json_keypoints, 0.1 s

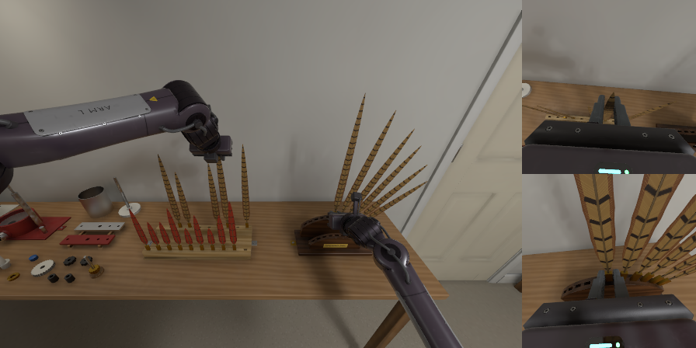R 686 -283 137, 86 0 -51, -1 -100 0, 15. L 721 139 362, 71 0 -71, 0 -100 0, 15. Base. Head 0 31. Camera 147 -1 650, 85 0 -53, 0 -100 0
{"right": {"points": [582.9, -282.2, 198.2, 686.5, -265.2, 137.4, 686.2, -300.3, 137.2]}, "left": {"points": [636.5, 138.6, 446.6, 721.3, 121.0, 361.7, 721.3, 156.4, 361.7]}, "base": [0.0, 0.0, 0.000], "head": [-0.001, 0.549]}

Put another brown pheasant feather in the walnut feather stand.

{"right": {"points": [568.2, -280.6, 202.0, 671.8, -263.6, 141.2, 671.5, -298.6, 141.1]}, "left": {"points": [636.0, 139.2, 461.5, 721.0, 123.1, 376.8, 721.0, 155.2, 376.8]}, "base": [-0.1, -0.1, 0.000]}
